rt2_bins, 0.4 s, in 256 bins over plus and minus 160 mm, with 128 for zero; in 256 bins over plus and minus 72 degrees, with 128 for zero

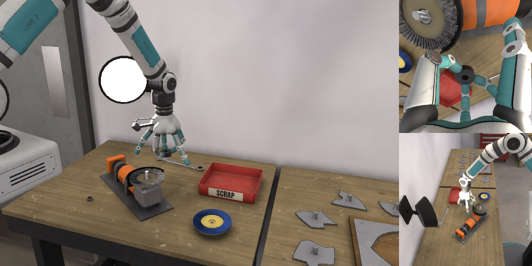R 589 -67 1001, 0 0 -100, 100 9 0, 32, tips 0 -24 132, 98 -32 141, 14 20 132, -14 20 132, -100 -33 140. Base. Camera -221 -683 1480, 80 47 -37, 51 -86 0

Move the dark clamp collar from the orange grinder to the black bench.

0 161 132 69 128 128 79 227 128 128 128 128 128 128 128 128 128 128 128 128 128 128 128 128 128 128
